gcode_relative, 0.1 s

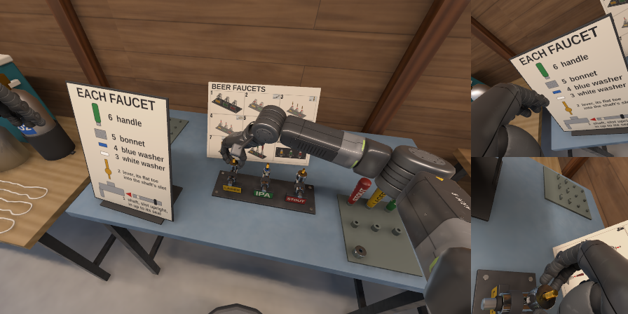R 523 -83 129, -1 -1 -100, 78 63 -1, 27, tips 14 25 124, 23 68 125, 6 66 124, -10 40 58, -22 41 51. L 342 270 423, 0 0 -100, -100 0 0, 96, tips 15 12 123, 21 -106 124, 4 -106 125, -13 -107 122, -28 -104 102. Base. Head -9 45. Camera 72 -13 620, 69 -11 -71, -16 -99 0

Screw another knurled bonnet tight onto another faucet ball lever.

T1 G91 G1 X0.0 Y0.0 Z0.0 A0.0 B0.0 C9.3 S28.3
T1 M100 (middle) 0.0 1.2 0.0
T1 M100 (ring) 0.1 0.0 1.3
T1 M100 (little) 0.3 -0.9 1.9
T2 G91 G1 X0.3 Y0.5 Z-0.2
